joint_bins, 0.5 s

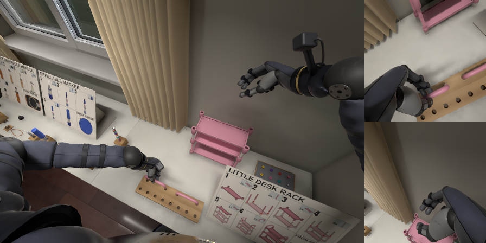R joints 44 40 -28 127 55 -82 73, 501 -98 527, 3 63 -77, 100 -5 0, 24, tips 15 27 124, 24 66 125, 6 66 125, -10 40 66, -21 39 59. L joints 41 52 -93 107 38 -48 64, 330 175 105, -45 -9 -89, -88 21 42, 6, tips 15 -35 124, 24 -55 126, 7 -56 125, -10 -41 57, -21 -41 52. Torso joints 854. Base. Camera 123 13 846, 59 10 -80, 18 -98 0

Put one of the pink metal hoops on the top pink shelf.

53 107 111 124 42 193 149 63 128 128 128 128 128 128 128 128 128 128 128 128 128 128 128 143 130 154 162 138 75 192 0 128 128 128 128 128 128 128 128 128 128 127 127 128 127 127 129 128 128 128
